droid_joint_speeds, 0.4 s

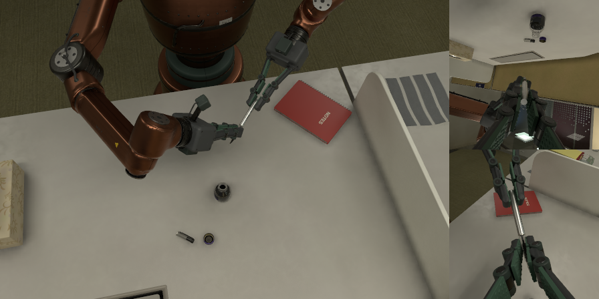R joints 86 42 -53 56 -54 90 -102, 673 -11 238, -27 72 -64, 76 57 32, 8. L joints 121 83 -101 129 -137 20 -114, 609 61 260, 65 -66 -37, 74 67 10, 11. Torso joints 246. Camera 1187 -152 1138, -46 11 -88, 19 98 2

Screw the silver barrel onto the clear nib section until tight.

[0.00, 0.00, 0.00, 0.00, 0.00, 0.00, 0.00, 0.96, 0.40, -0.11, -0.44, 0.06, -0.48, -0.04, -1.04, 0.93, 0.000]
